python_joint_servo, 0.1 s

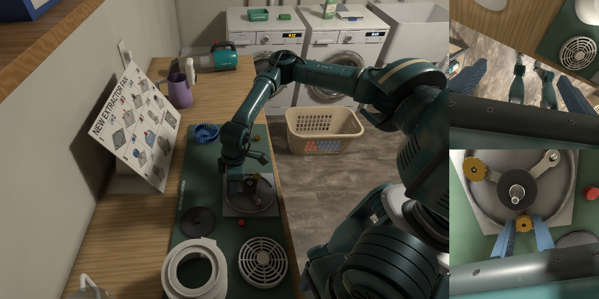R joints 84 54 -97 101 -95 80 -122, 462 -263 54, 0 0 -100, 18 98 0, 29. L joints 115 41 -99 100 -70 94 -122, 449 172 261, 0 0 -100, 0 -100 0, 110. Torso joints 463. Base. Camera 605 225 709, -17 -69 -70, -97 25 -2
right.servo_j([1.474, 0.941, -1.686, 1.757, -1.661, 1.388, -2.134])
right.gripper.move(0.029)
left.servo_j([2.013, 0.710, -1.735, 1.741, -1.222, 1.641, -2.124])
left.gripper.move(0.110)
torso.move(0.463)
base.move(0.000, 0.000, 0.000)

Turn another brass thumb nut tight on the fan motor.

right.servo_j([1.471, 0.945, -1.682, 1.762, -1.666, 1.383, -2.649])
